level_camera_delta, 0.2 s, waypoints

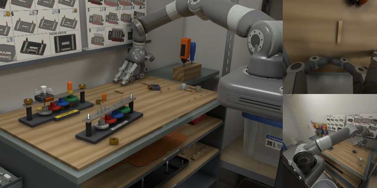R -16 479 1663, -7 100 7, -66 0 -75, 8, tips 0 -18 158, 30 125 157, 0 13 160, -30 119 162. Base. Camera 1375, 1 32 95, 100 -4 0

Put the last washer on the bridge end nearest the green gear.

R500500499500500500492t500502498i500493506m500495497r500499501 B500500500
